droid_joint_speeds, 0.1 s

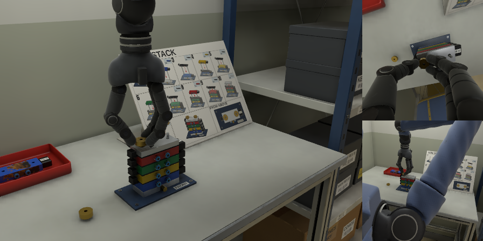R joints 145 27 -123 114 -67 42 -70, 644 -106 142, 1 1 -100, -47 -88 -1, 15, tips 0 -19 176, 15 17 177, -15 19 178. Torso joints 412. Base. Camera 152 331 427, 61 -71 -36, -76 -65 0

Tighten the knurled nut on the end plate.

[-0.09, 0.04, 0.11, 0.00, -0.10, -0.06, 1.69, 1.00, 0.000, 0.000, 0.000, 0.000, 0.000, 0.000, 0.000, 0.000, 0.000, 0.012, 0.000, 0.000, 0.00]
